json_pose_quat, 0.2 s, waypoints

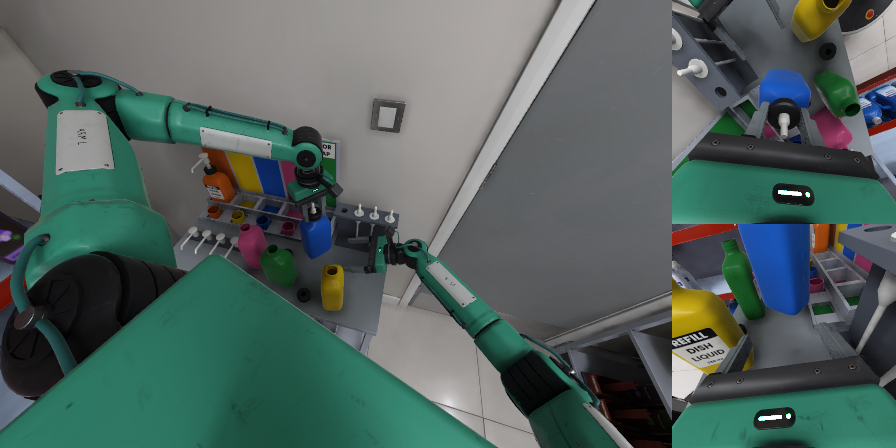R 496 239 86, -35 89 -30, 93 36 0, 100. L 465 345 249, 0 0 -100, -92 39 0, 44. Base. Camera 120 45 738, 54 35 -76, 55 -84 0
{"right": {"position": [0.496, 0.239, 0.086], "rotation": [0.488, -0.457, -0.665, -0.333], "gripper": 0.100}, "left": {"position": [0.465, 0.345, 0.249], "rotation": [0.000, 0.553, -0.833, 0.002], "gripper": 0.044}, "base": [0.000, 0.000, 0.000]}

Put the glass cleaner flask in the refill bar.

{"left": {"position": [0.467, 0.374, 0.261], "rotation": [0.000, 0.622, -0.783, 0.000], "gripper": 0.038}}
